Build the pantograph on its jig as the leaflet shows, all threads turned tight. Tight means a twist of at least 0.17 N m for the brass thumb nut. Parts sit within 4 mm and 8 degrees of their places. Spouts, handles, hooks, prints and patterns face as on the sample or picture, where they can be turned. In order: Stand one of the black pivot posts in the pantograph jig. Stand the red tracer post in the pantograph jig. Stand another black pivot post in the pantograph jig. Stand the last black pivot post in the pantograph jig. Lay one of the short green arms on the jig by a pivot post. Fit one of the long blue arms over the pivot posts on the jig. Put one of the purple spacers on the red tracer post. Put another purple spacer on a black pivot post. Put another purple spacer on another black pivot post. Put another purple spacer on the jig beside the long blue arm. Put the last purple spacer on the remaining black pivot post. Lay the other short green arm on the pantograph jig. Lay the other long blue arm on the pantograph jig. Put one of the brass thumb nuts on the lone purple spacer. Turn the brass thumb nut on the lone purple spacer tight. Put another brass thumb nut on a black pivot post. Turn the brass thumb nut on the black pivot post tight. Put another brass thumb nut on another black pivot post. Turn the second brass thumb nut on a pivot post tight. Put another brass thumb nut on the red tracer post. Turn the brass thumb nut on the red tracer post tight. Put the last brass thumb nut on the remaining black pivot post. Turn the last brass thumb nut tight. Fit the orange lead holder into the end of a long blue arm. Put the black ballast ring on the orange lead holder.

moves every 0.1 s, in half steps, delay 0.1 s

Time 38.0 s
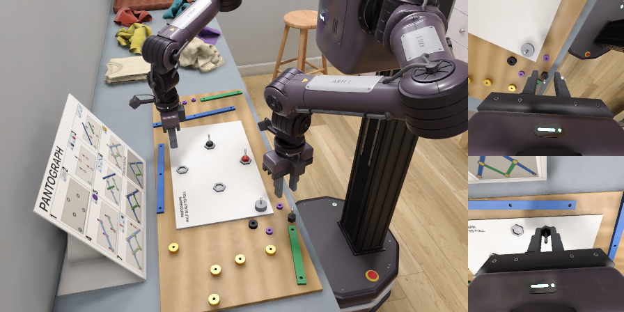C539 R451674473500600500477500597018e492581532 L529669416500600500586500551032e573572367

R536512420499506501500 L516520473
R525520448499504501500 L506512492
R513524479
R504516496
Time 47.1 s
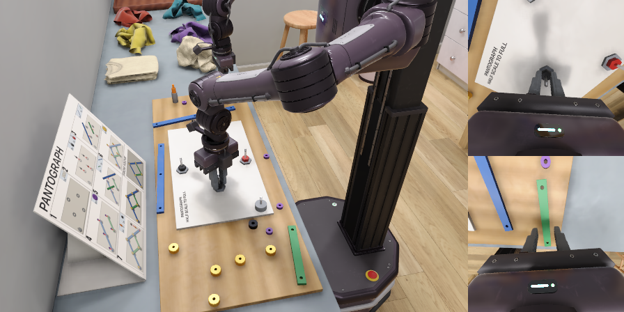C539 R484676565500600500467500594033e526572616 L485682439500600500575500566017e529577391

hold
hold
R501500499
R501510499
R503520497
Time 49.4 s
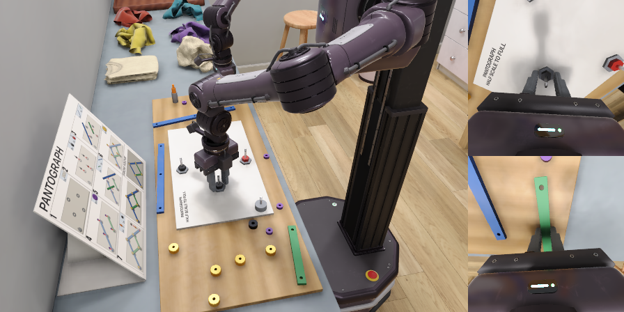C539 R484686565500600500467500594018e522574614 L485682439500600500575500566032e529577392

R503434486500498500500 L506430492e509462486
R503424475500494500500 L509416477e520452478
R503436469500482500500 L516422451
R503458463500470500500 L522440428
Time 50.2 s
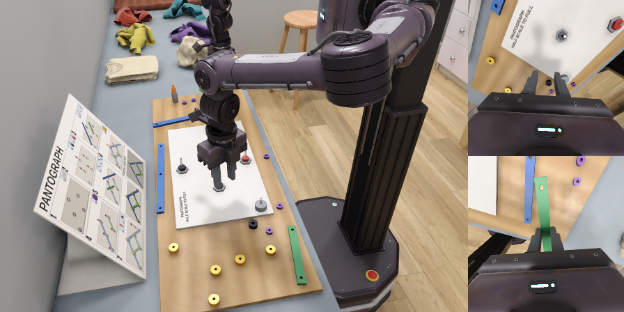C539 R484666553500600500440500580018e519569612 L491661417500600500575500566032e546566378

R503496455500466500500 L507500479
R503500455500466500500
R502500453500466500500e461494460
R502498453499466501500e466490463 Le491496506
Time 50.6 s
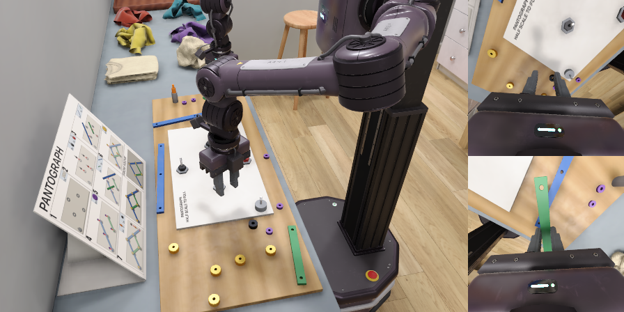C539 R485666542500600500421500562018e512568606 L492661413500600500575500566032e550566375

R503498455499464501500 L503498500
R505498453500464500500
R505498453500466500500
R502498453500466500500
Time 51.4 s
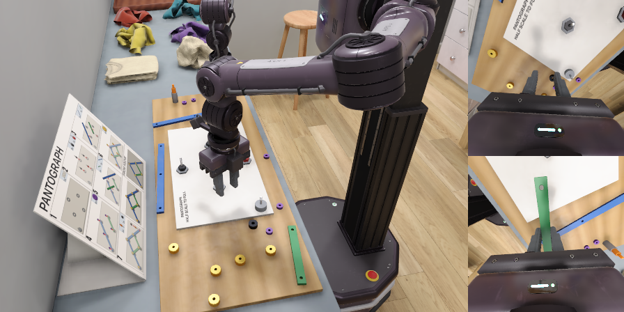C539 R485666520500600500400500509018e497566586 L492661413500600500575500566032e550565375

R505498453500466500500e477490445
R503498455500466500500
R503500455500464500500
R503500455499464499500
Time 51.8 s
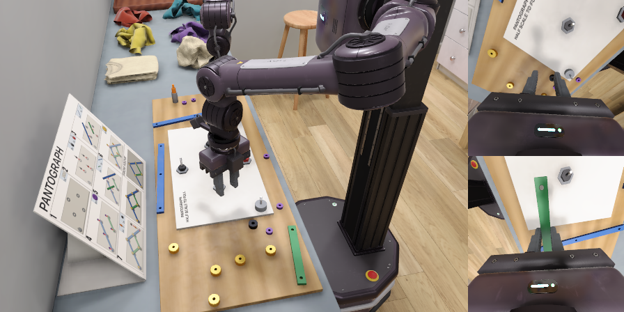C539 R486665511500600500401500485018e494564578 L492661413500600500575500566032e550565375

R503498455497466500500
R503498455499466501500
R503498455500466500500
R503498455500466500500
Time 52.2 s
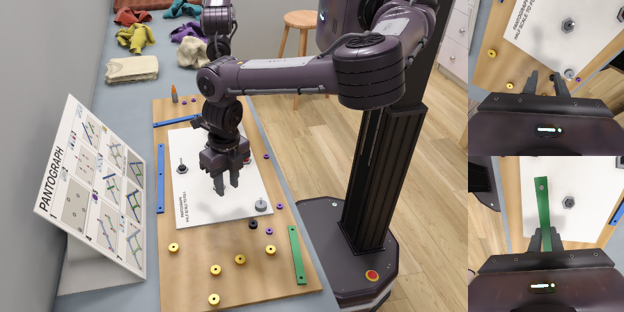C539 R486665499500600500410500456018e490564565 L492661413500600500575500566032e550565375

R503500455499466501500
R503500455499466501500
R503500455500466500500e498492443
R502502456500466500500
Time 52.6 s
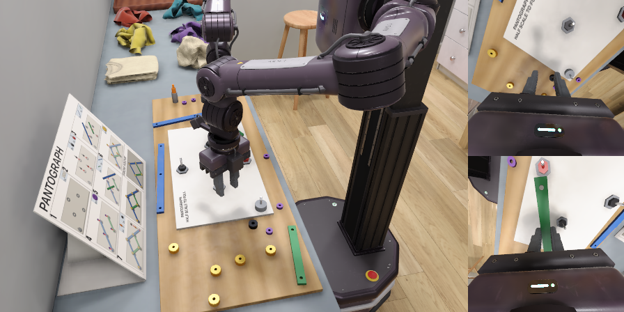C539 R487666489500600500423500437018e489564557 L492661413500600500575500566032e550565375

R502506456499464501500
R503510460499466501500
R503518472500478500500
R502522484500490500500
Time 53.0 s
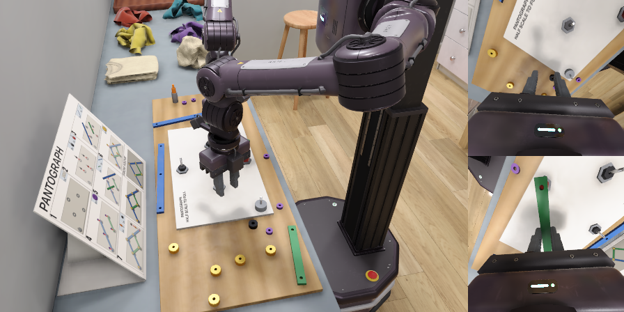C539 R487668480500600500441500419018e489563546 L492661413500600500575500566032e550566375

R501516493
hold
hold
hold
hold
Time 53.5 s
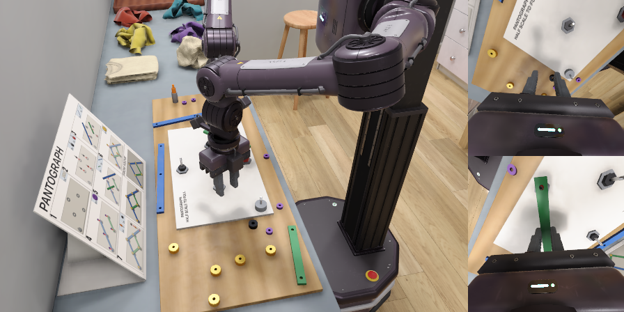C539 R487671478500600500443500418018e489565543 L492661413500600500575500566032e550566375

hold
R501498507 L501498504
hold
R501500504
hold
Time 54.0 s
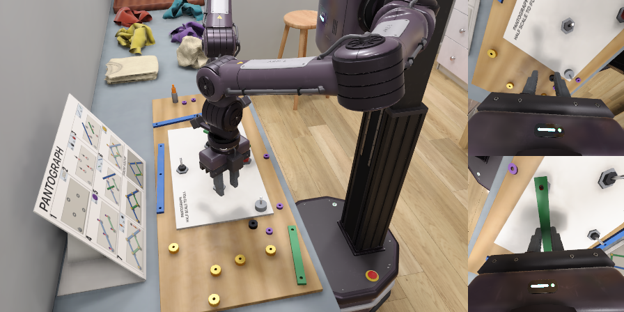C539 R487671479500600500443500418018e489565544 L492661413500600500575500566032e550566375

hold
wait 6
R501500501
R501504501
R503506503
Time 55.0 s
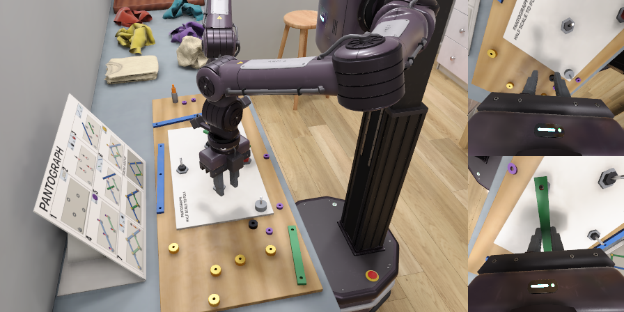C539 R487671478500600500443500418018e489566543 L492661413500600500575500566032e550566375

R503508503
R501508504493500504500
R501506504484500510500
R501506507483500511500
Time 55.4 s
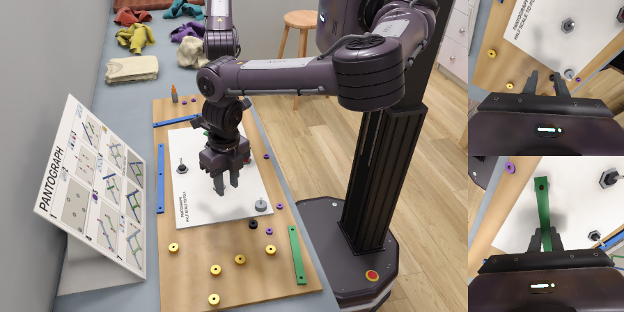C539 R487673479498600496443496418018e489567545 L492661413500600500575500566032e550566375

R501506504490500507500
R503506500
R506506497
R506506497501500499500
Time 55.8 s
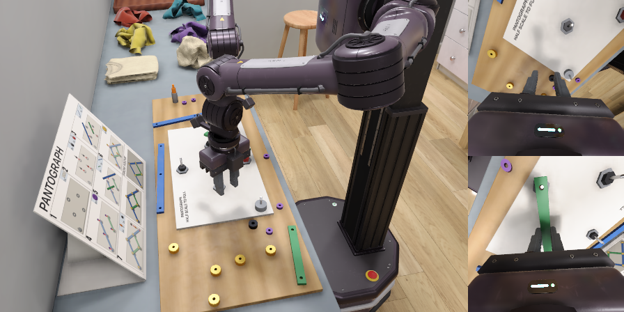C539 R487675479493599490444488418018e489568550 L492661414500600500575500566032e550566375

R503508500510500493500
R497504503517500489500
R499504501514500489500
R501506501
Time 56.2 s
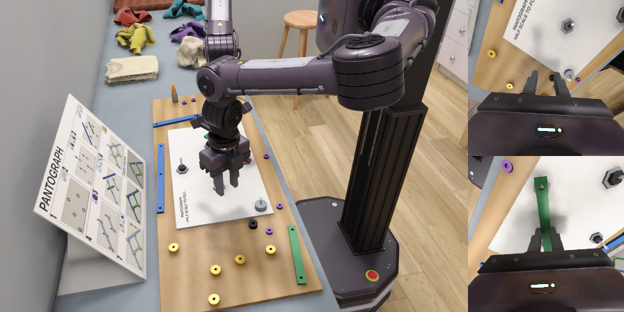C539 R487676478499600499443498418018e489569544 L492661413500600500575500566032e550566375

R503510503
R501510504
R501510504
R501510501
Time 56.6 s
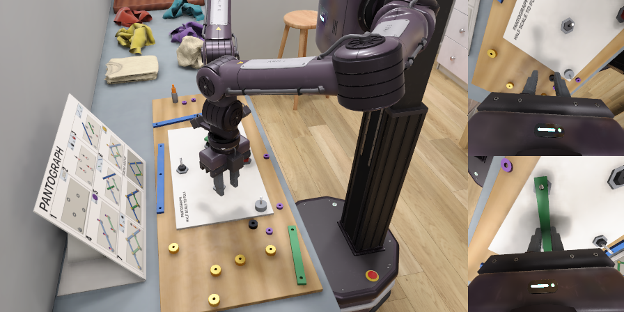C539 R487678479501600500443500418018e489570542 L492661414500600500575500566032e550566375

R501510501
R501506501
hold
R503500503
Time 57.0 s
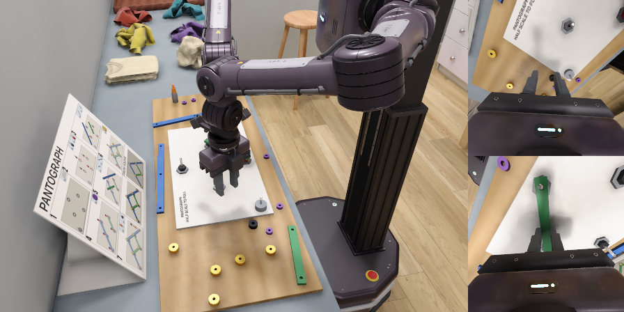C539 R487680478500600500443500418018e489572542 L492661413500600500575500566032e550566375

hold
R503500503500500500513
hold
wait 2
L503498503500500500497
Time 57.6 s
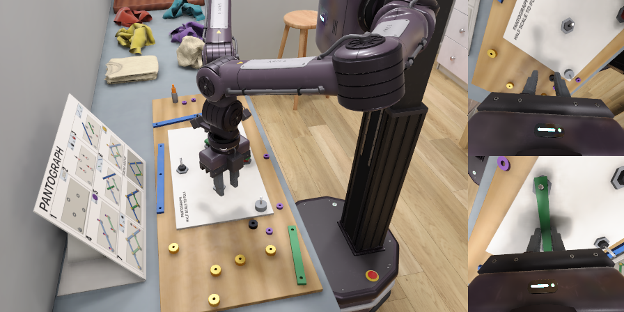C539 R487680478500600500444500417028e489572541 L492661413500600500575500566032e550566375

R501486501 L493496510500502500500
R500466503e500476503 L479496521500508500500
R498442513e500458514 L460496536500514500500
R493420527 L441496552500520500500
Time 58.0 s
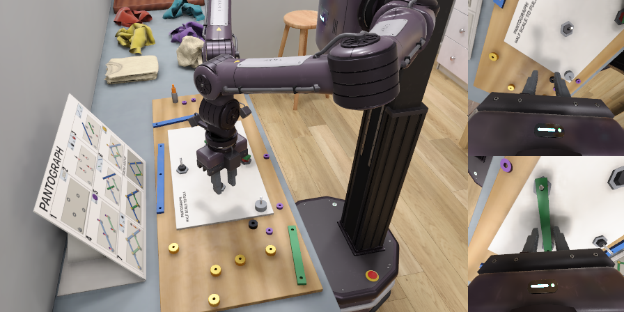C539 R487677478500600500443500418031e489569542 L490661415500600500577500564029e547565377

R485422551500502500500 L429496561500522500500
R476442576500506500500 L424496566500524500500
R473466593500508500500 L423498567499526501500
R471486601500506500500 L424498566499526501500
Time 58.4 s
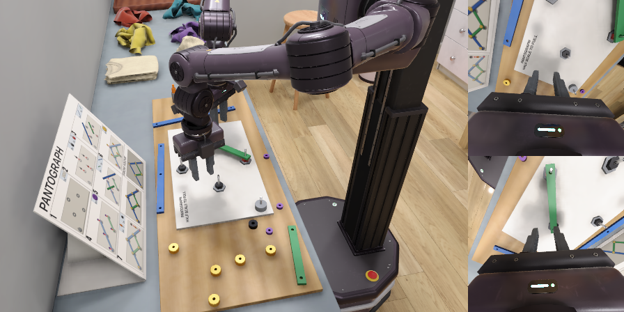C539 R483662489500600500442500419031e490559555 L475660427501600500586499550029e532565389

R469496603500506500500e519488582 L426498564501526501500
R471500601501508499500 L426498564501526501500e444500600
R469498600500508500500 L427506563499526501500
R469498603500506500500 L426516561499524501500
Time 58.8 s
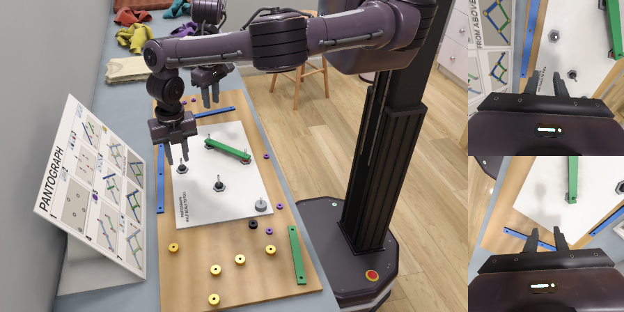C539 R476660511500600500437500422031e494556575 L457661442501600500595499532029e518565408

R471500601500506500500 L439536552501520501500
R472500594501506501500e530500557 L456558538500516503500
R478500575501506501500e522498537 L476562518
R485500551e514506523 L491548506500502503500
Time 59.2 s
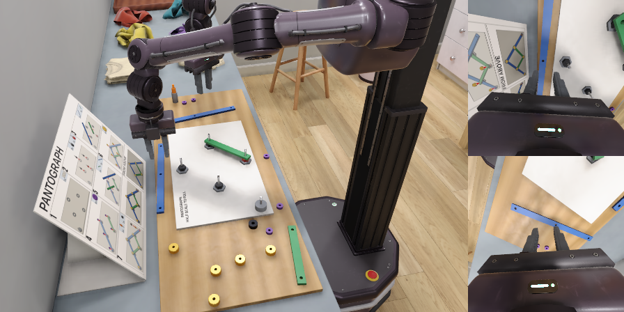C539 R469660534500600499434499425031e502557591 L443669454501600500599499516029e511573433

R493500527e507512513 L501528496
R500498508
R501498501 L507500496500500500500
hold
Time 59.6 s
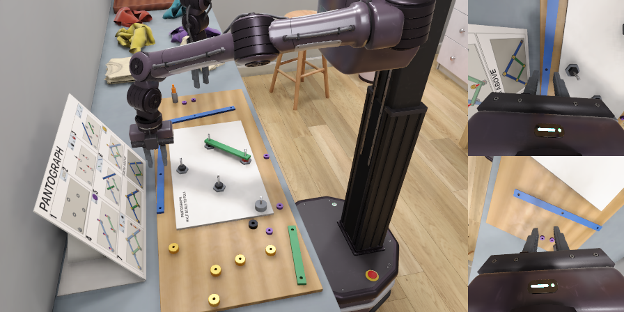C539 R467661541500600500433500426031e505558596 L441676455500600500599500515029e511579439

hold
hold
R503498497
R503498494 L509498494
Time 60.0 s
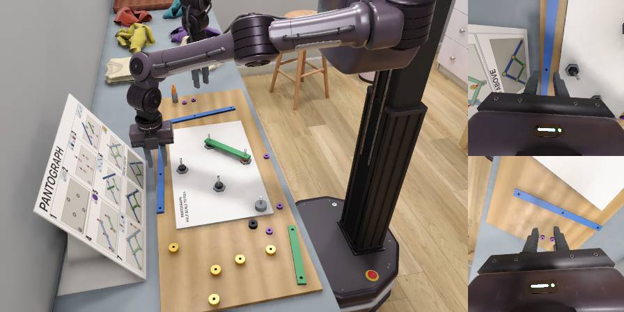C539 R466661541500600500433500426031e505558596 L441676455500600500599500515029e511579439

L510496493
hold
R504498499 L507498499
hold
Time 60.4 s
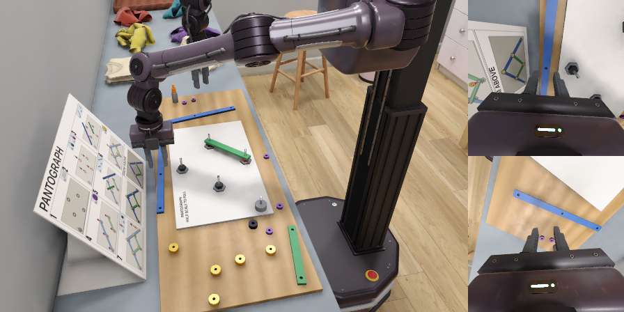C539 R467661541500600500433500426031e505558596 L442676454500600500599500515029e511579438

hold
L507510499
L507522499
L506532497
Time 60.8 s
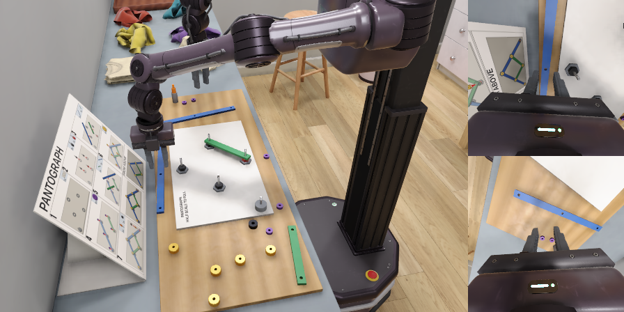C539 R467661541500600500433500426031e505558596 L442678454500600500599500515029e511580438

L506538497
L507532499
L506522497
hold
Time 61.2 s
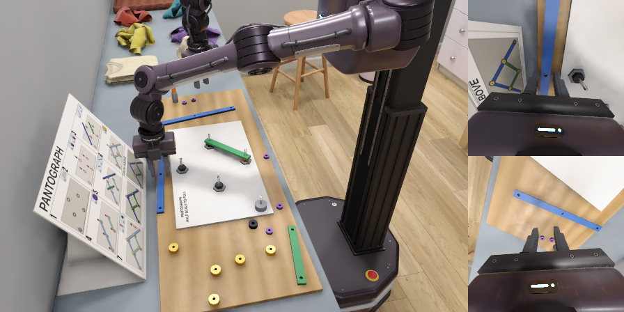C539 R467661541500600500433500426031e505558596 L442685454500600500599500515029e512586443

L507500499
hold
L509498497500500500470
hold
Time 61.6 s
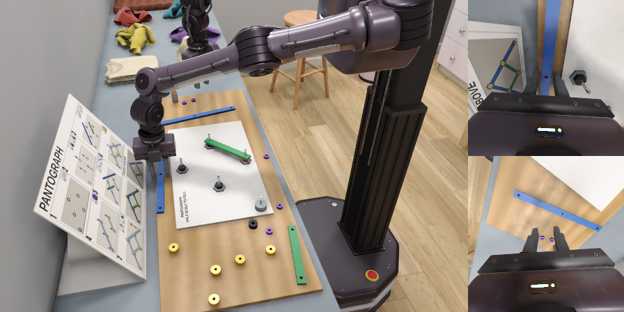C539 R467661541500600500433500426031e505558596 L442686454500600500599500515029e512588446

hold
hold
hold
hold
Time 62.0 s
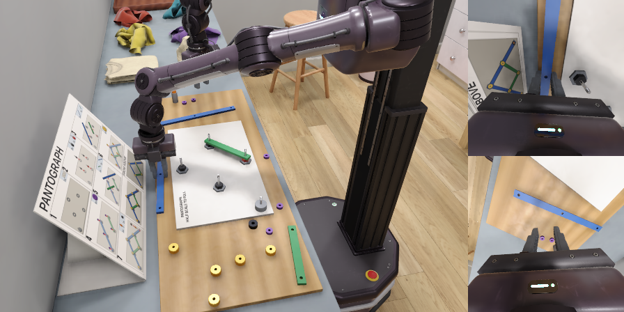C539 R467661541500600500433500426031e505558596 L442686454500600500599500515018e513588446

hold
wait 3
L510496499
L510494499
hold
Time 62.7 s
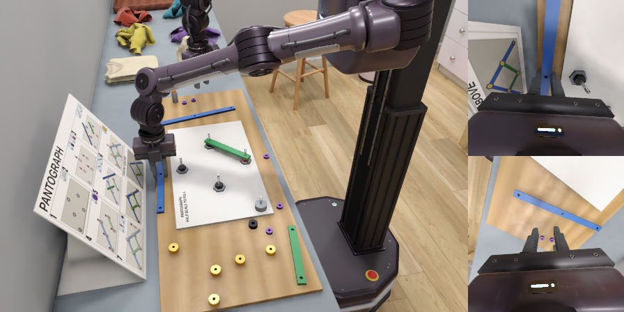C539 R467661541500600500433500426031e505558596 L442686454500600500599500515018e512588445

hold
hold
L510480499
L513458496
L521434490501498501500
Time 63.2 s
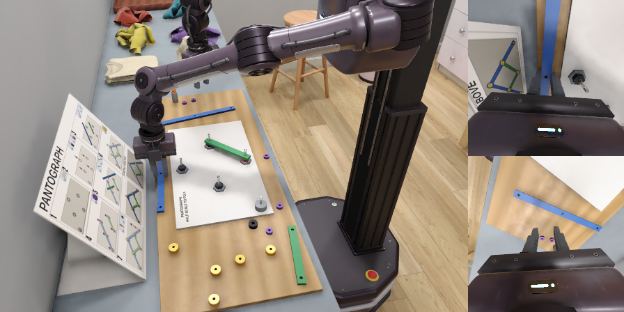C539 R467661541500600500433500426031e505558596 L442685455500600500599500515018e512586444

R503498497 L531422489500494500500
L541430485501484499500
L551452484501472499500
L557470481500466500500
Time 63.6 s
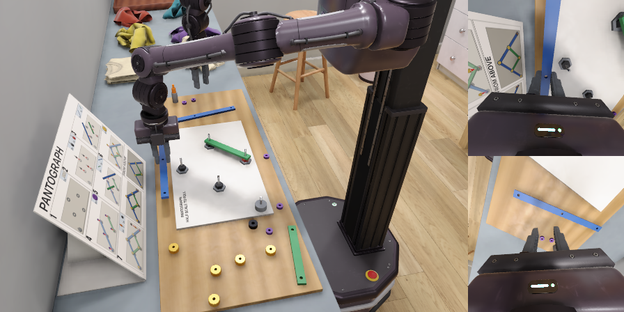C539 R467661541500600500433500426031e504558596 L449669452500600500597500524018e513573420

L560480481500466500500e521482438
L561490479501466499500e522480445
L562496478501466499500e525490448
L565500478501466499500e527498448
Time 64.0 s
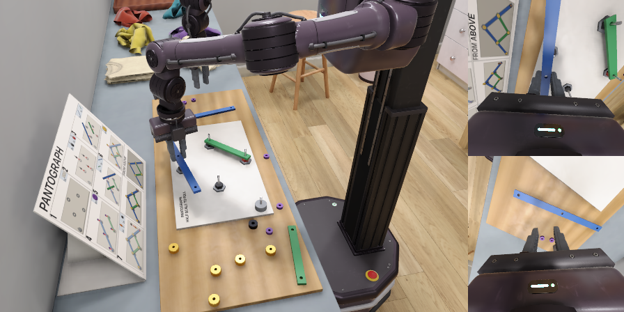C539 R467661541500600500433500426031e504558596 L459665448499600500589501546018e518569409

L564498477500466500500
L564502477499468499500
L562504478499468499500
L561506479500466500500
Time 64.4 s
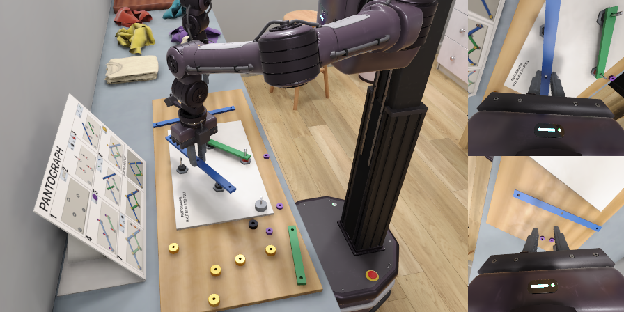C539 R467661541500600500433500426031e504558596 L473665443500600500574500567018e525569397

L558512479501468499500
L543520484501478499500
L523524492500490500500
L511516497
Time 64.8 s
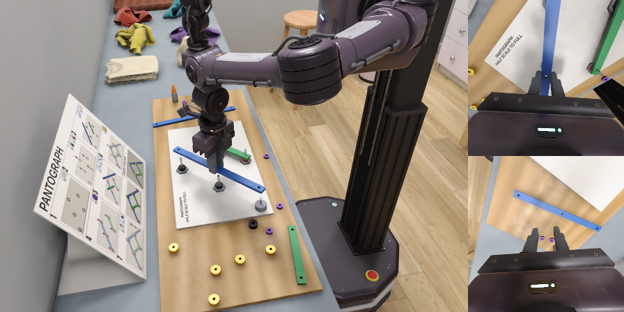C539 R467661541500600500433500426031e504558596 L485669439500600500557500582018e532573389

hold
hold
hold
hold
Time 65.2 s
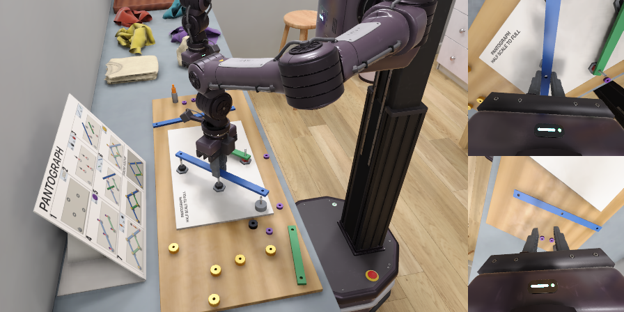C539 R467661541500600500433500426031e504558596 L486670439500600500556500583018e532573388

hold
L499500501
L496500501
hold
L500500500
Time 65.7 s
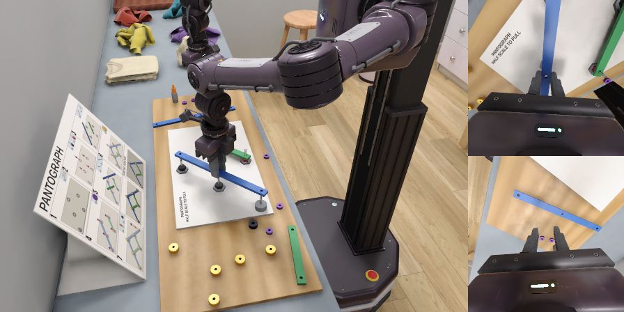C539 R467661541500600500433500426031e504558596 L485671439500600500557500583018e532573389

hold
L503498500
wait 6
L503500500
L503504500
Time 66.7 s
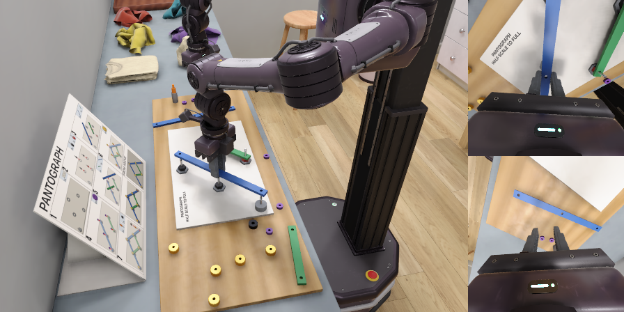C539 R467661541500600500433500426031e504558596 L485671439500600500557500582018e531573389

L503506500
L503508500
L501506499503500494500
L501502499509500486500
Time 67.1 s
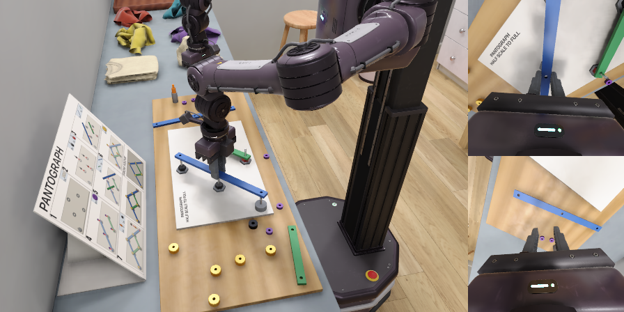C539 R467661541500600500433500426031e504558596 L485672439501600500557500583018e531574389

L501500499509500483500e487496515
L501500499502498487500
L500502500497500494500e481490521
L503508500e484494515
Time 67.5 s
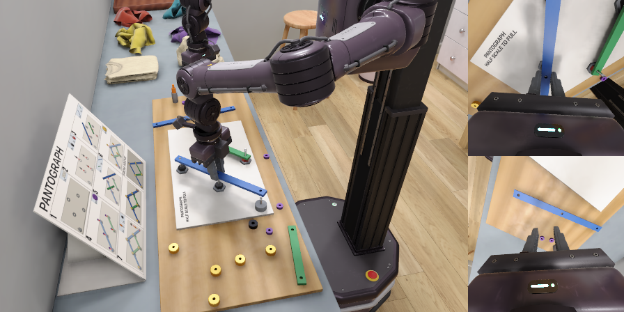C539 R467661541500600500433500426031e504558596 L485673439511599504556491583018e529574392

L503510500e490498510
L504508499
L503504500503500503500
L504506499
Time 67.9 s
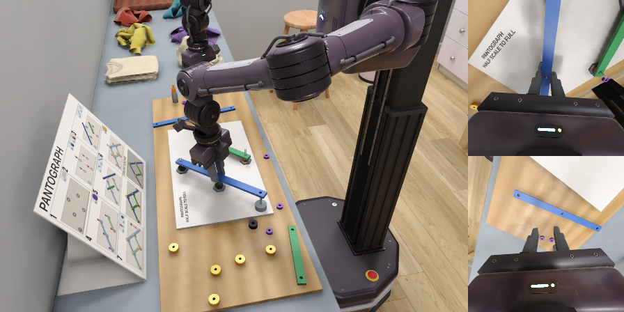C539 R467661541500600500433500426031e504558596 L485675439511599503556491582018e527573394

L504506499
L503508500500500503500
L500510500
L500510500
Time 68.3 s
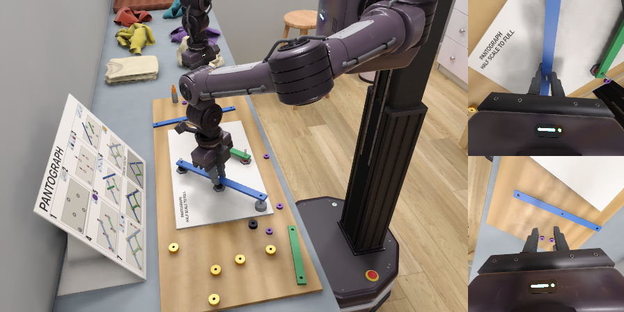C539 R467661541500600500433500426031e504558596 L485677439509599504556491582018e528574393

L503508500
L503506500500500503500
L503508500497500508500
L504508499494500514500
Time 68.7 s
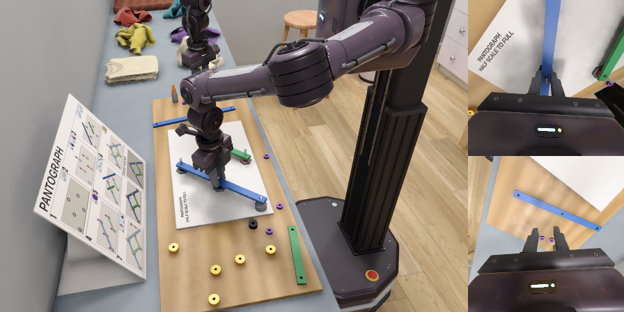C539 R467661541500600500433500426031e504558596 L485679439508600504556493582018e528575393

L504506499493500513500
L501502499496500507500
hold
hold
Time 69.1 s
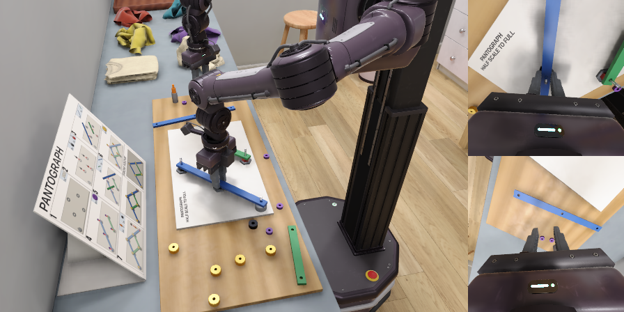C539 R467661541500600500433500426031e504558596 L485680439500600500557500582018e529575391

L503498500500500500512
hold
hold
hold
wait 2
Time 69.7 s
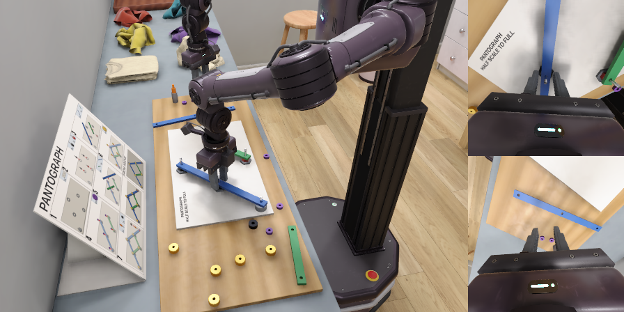C539 R467661541500600500433500426031e504558596 L485680439500600500557500582030e529575391

R501498499500502500500
R511498489500508500500 L501482499
R524496473500514500500 L503460497
R536496457500522500500 L506436486
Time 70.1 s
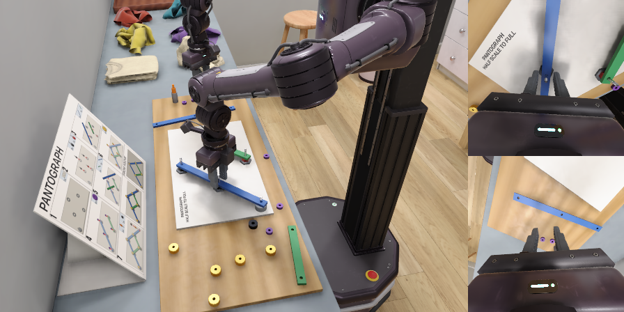C539 R469661538500600500428500430031e504558595 L485676439500600500557500582030e530573390

R544496445500530500500 L510418470
R550496440500532500500 L516426442
R550498437500532500500 L525450417e557462453
R547498437500534500500 L529474404e561466457
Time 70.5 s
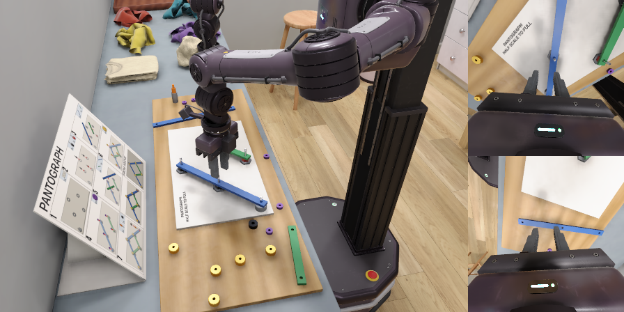C539 R478660527500600500416500446031e501559591 L488662430500600500557500582030e536568384

R549498438500534500500 L527492404500500500500
R549500441500534500500e475506446 L522500422
R549500441500534500500 L516502448
R549498441499534499500 L510502473
